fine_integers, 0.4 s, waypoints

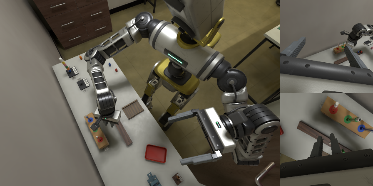R 476 -69 943, 21 9 -97, 48 -88 2, 21. L 383 189 1244, 77 -56 -31, -64 -71 -30, 110. Base. Camera 499 133 1634, -34 -27 -90, -67 74 3
47560,-6864,94324,-29933,-7607,-3494,2100,38346,18899,124431,21419,-10977,17258,11000,0,0,0

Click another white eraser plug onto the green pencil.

40823,-10298,86847,-29041,-4583,-8258,2100,38321,18882,124413,21429,-10978,17266,11000,-1,2,2
